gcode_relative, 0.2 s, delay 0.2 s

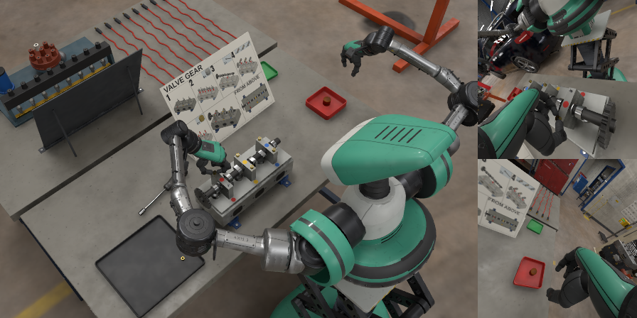R 472 -399 250, 0 0 -100, 97 -25 0, 23, tips 15 21 125, 15 73 125, 6 44 74, -10 40 66, -21 39 59. L 485 193 154, 0 0 -100, 57 82 0, 3, tips 19 -33 107, 18 -59 108, 7 -45 63, -10 -43 56, -22 -41 51. Base. Camera -263 698 1404, 47 -38 -80, -65 -76 -2

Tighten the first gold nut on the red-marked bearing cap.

T1 G91 G1 X0.0 Y0.0 Z0.0 A0.0 B0.0 C0.0 S22.6
T2 G91 G1 X0.7 Y-0.2 Z-0.5 A0.0 B0.0 C0.0 S8.6
T2 M100 (thumb) -1.0 -1.2 0.5
T2 M100 (index) 0.0 -1.1 0.0
T2 M100 (middle) 0.0 0.7 5.3
T2 M100 (ring) 0.1 4.2 4.2
T2 M100 (little) 0.4 2.1 4.3
